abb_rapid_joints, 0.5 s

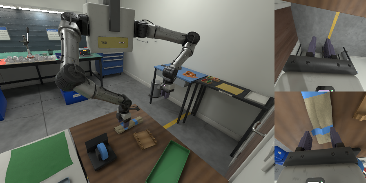R joints 60 13 -120 88 55 -57 -5, 358 -27 41, 0 0 -100, 99 17 0, 55. L joints 83 56 -124 119 64 -59 -10, 379 280 209, 0 0 -100, -99 -14 0, 25. Torso joints 569. Base. Camera 938 -286 644, -75 45 -48, 47 88 8
T_ROB_R: MoveAbsJ [59.7,12.9,-120.2,88.4,55.1,-57.0,-5.0], vmax, fine, tool0;
T_ROB_R: g_MoveTo 55.3;
T_ROB_L: MoveAbsJ [83.0,55.7,-123.6,119.3,64.3,-58.9,-9.8], vmax, fine, tool0;
T_ROB_L: g_MoveTo 24.9;
Set_torso [569.4];
Set_base [0.0,0.0,0.0];

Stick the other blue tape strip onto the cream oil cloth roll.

T_ROB_R: MoveAbsJ [57.3,11.2,-120.1,82.3,56.0,-54.5,-8.4], vmax, fine, tool0;
Set_base [-0.1,0.0,0.0];
